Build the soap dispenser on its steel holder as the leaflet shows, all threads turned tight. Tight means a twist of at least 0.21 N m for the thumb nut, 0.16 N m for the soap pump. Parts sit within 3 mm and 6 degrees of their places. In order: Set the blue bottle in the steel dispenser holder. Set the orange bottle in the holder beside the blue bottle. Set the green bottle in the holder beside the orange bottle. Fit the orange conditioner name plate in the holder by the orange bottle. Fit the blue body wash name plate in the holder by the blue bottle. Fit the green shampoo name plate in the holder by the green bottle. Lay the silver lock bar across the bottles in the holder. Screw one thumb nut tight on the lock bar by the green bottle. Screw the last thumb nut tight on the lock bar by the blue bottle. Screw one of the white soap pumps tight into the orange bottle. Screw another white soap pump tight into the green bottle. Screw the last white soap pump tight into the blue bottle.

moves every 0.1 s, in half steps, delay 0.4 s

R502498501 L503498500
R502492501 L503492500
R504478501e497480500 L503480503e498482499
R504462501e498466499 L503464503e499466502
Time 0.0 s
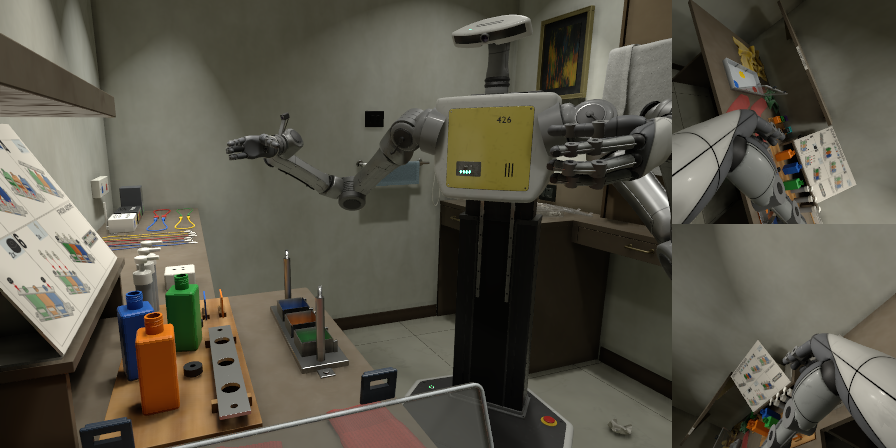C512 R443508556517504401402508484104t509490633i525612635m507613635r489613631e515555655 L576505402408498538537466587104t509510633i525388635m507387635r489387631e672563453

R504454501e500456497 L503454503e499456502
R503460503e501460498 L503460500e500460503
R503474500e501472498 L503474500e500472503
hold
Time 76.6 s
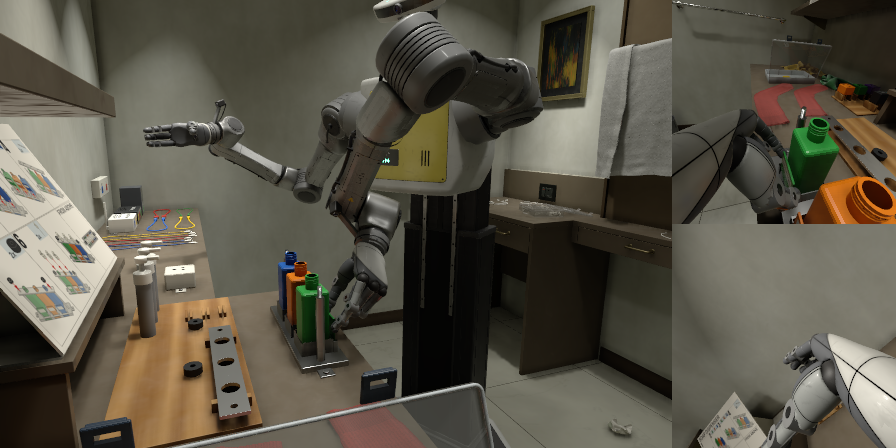C512 R389499552499504400400508501104t509490633i525612635m507613635r489613631e477546637 L497579423441577477464500593030t513483634i516421635m507452568r488453560e530480407

hold
Lt501493499i501506499
Lt500498500i500502500
Lt500501500i500499500
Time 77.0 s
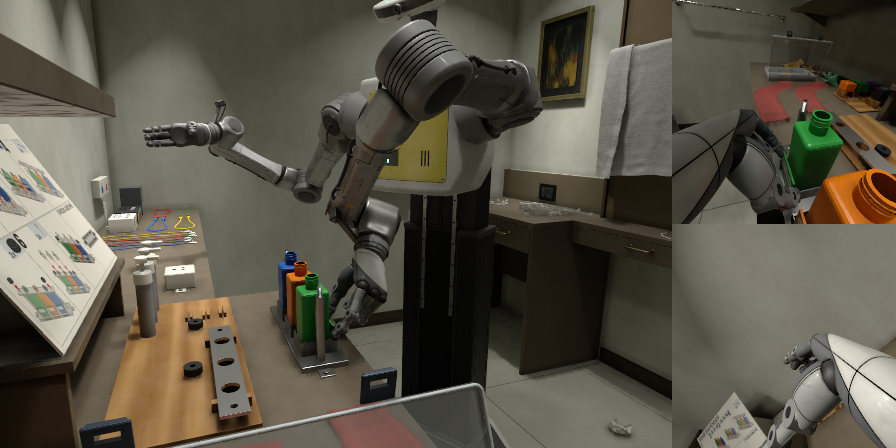C512 R388499553499504400400508501104t509490633i525612635m507613635r489613631e477546637 L497581423441577477464500593030t513483634i516421635m507452568r488453560e530482407

hold
Lt500501500i500499500
Lt500501500
Lt499503500i500497500
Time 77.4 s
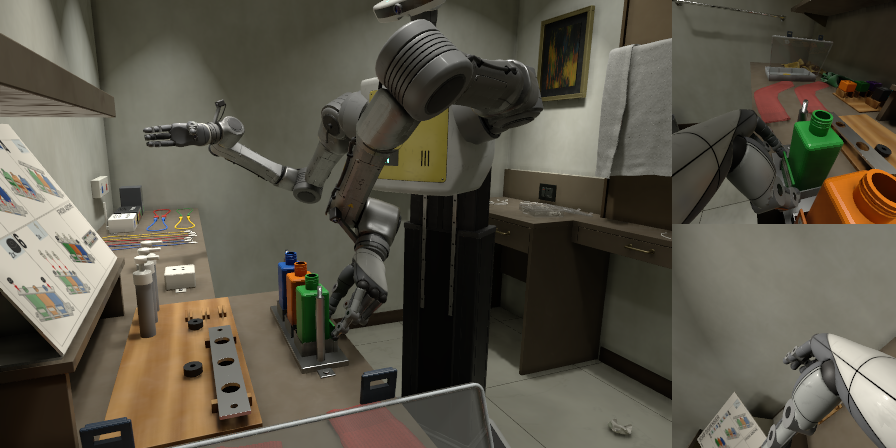C512 R388499553499504400400508501104t509490633i525612635m507613635r489613631e477546637 L497581423441577477464500593031t513483634i516420636m507452568r488453560e530481407

Lt499505500i500492500m500501504r500502503
Lm500501507r500501505
Lt500501500m500502508r501501506
Lt500499500m500500507r501501506
Lm500500505r500501505
Lt500499500r500502505
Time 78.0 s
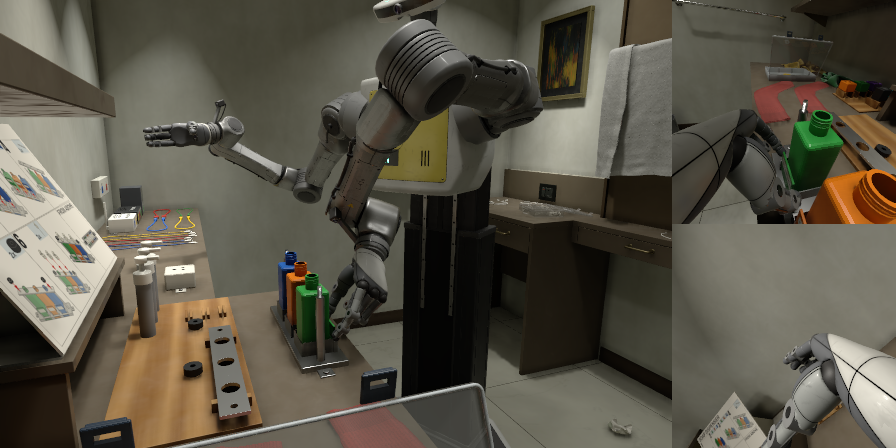C512 R388499553499504400400508501104t509490633i525612635m507613635r489613631e477546637 L497581423441577477464500593038t512488634i516414636m507453570r488454561e530481407

hold
Lm500500501
hold
hold
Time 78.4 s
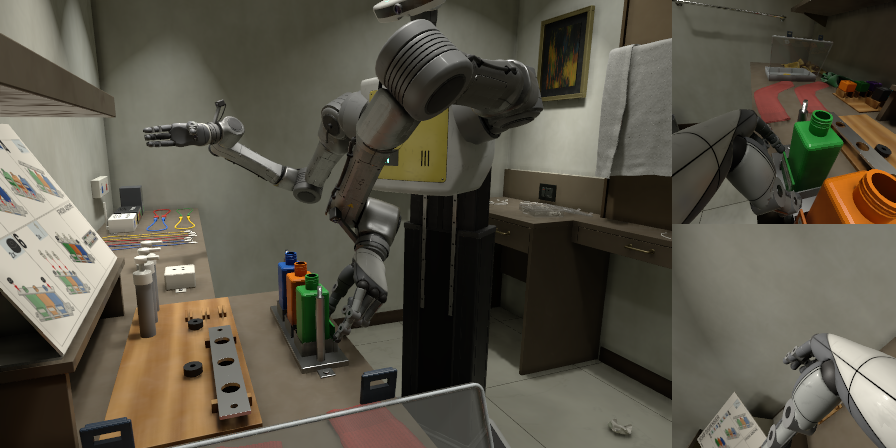C512 R388499553499504400400508501104t509490633i525612635m507613635r489613631e477546637 L497581423441577477464500593039t512488634i516411636m507453579r489455569e530481407

hold
hold
hold
hold
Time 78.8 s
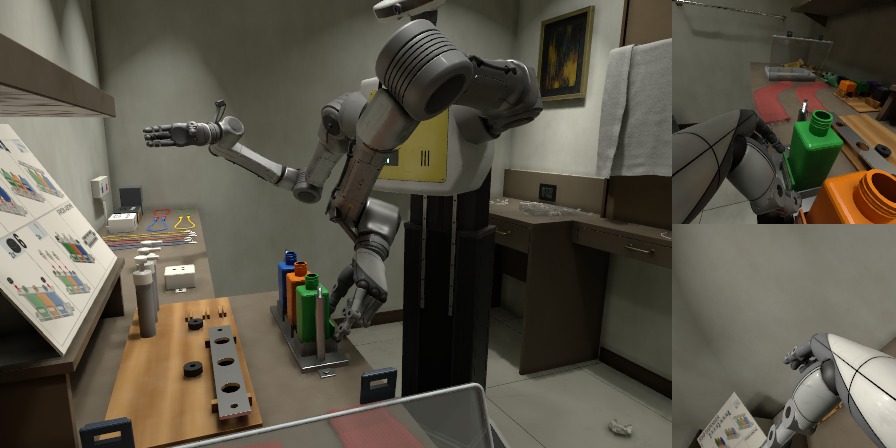C512 R388499553499504400400508501104t509490633i525612635m507613635r489613631e477546637 L497581423441577477464500593039t512487634i516411636m507453580r489457571e530481407

hold
hold
hold
hold
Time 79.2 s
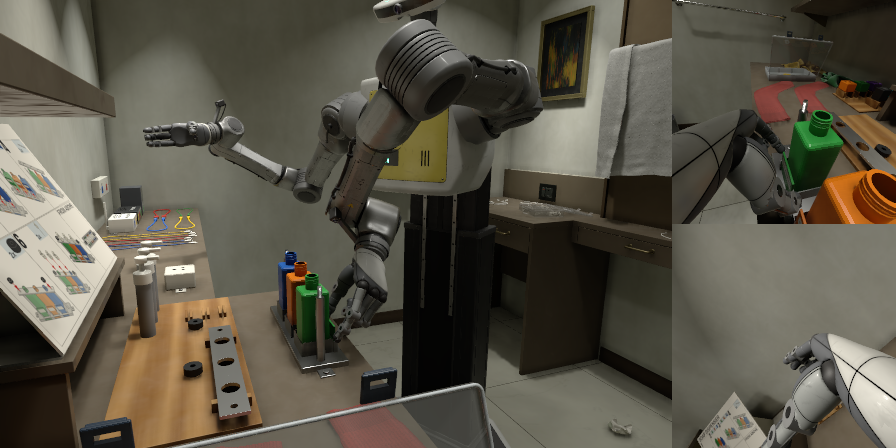C512 R388499553499504400400508501104t509490633i525612635m507613635r489613631e477546637 L497581423441577477464500593039t512487634i516411636m507453580r489457571e530481407

hold
hold
hold
L515484504
